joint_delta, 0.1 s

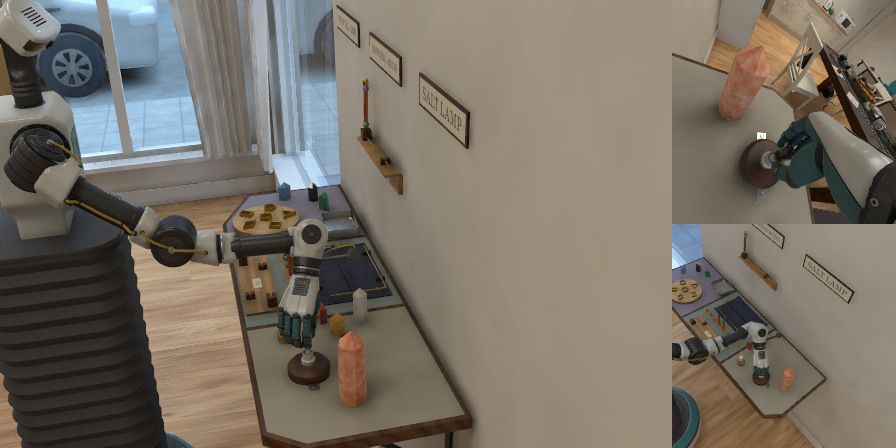R joints 48 8 43 -29 -103 108, 535 -416 91, 0 0 -100, -47 -88 0, 23, tips 15 28 124, 21 66 125, 4 66 125, -13 66 122, -28 69 110. Torso joints 445. Base. Camera 347 -1784 1049, 17 88 -44, 98 -21 -4

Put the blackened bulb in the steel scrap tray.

R576502363529490630494t500503500i500495500m500495500r500494500l500494500 B500500500
